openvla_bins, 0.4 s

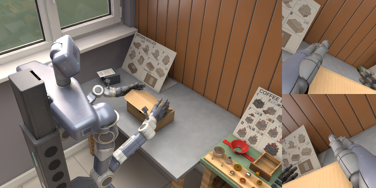R 53 69 1597, -36 -33 87, 91 -33 25, 29, tips 55 104 74, 27 143 96, 4 153 102, -18 145 98, -43 121 88. L -21 17 1662, 82 52 -22, -54 59 -60, 29, tips 56 -104 74, 27 -143 97, 4 -153 102, -18 -145 97, -42 -119 89. Base. Camera 1175, 1 -79 -61

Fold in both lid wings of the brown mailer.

126 134 130 118 130 118 78 128 128 128 128 128 128 128 128 128 128 128 126 128 130 126 126 135 131 139 126 137 78 128 128 128 128 128 128 128 128 128 128 128 128 129 128 128 128 128 128
